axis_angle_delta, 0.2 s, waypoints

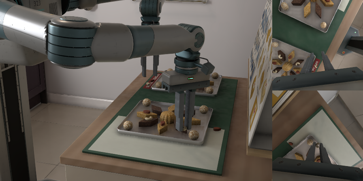R 656 -166 65, 0 0 -100, -75 -66 0, 17. L 447 209 95, 0 0 -100, -84 -54 0, 34. Base. Camera 815 -1119 518, -29 90 -34, 95 31 0

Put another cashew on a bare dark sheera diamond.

right position: -2.4 7.6 0.0; rotation: -0.04 0.05 1.00 3.5; gripper: 1.5
left position: 0.0 0.0 0.0; rotation: 0.05 0.08 1.00 0.4
base: -0.1 0.0 0.0
